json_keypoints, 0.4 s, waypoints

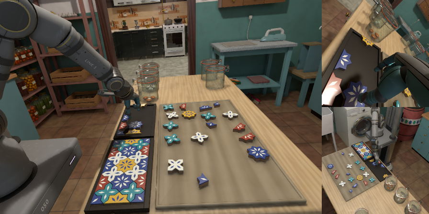R 343 364 854, 1 2 -100, 39 92 2, 38, tips 13 4 105, 13 73 105, 6 36 62. Base. Camera 492 -348 1223, -4 90 -44, 100 1 -8
{"arm": {"points": [341.9, 362.2, 973.5, 331.6, 337.8, 853.0, 354.3, 390.9, 854.1], "thumb": [13.3, 4.4, 104.6], "index": [12.8, 73.4, 105.5], "middle": [5.6, 36.2, 62.5]}, "base": [0.0, 0.0, 0.000]}

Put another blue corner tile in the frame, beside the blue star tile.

{"arm": {"points": [341.7, 366.5, 971.9, 331.4, 341.3, 851.5, 354.2, 394.7, 852.3], "thumb": [13.2, 4.4, 104.6], "index": [12.9, 73.6, 105.5], "middle": [5.6, 36.2, 62.6]}, "base": [0.0, 93.3, 0.002]}
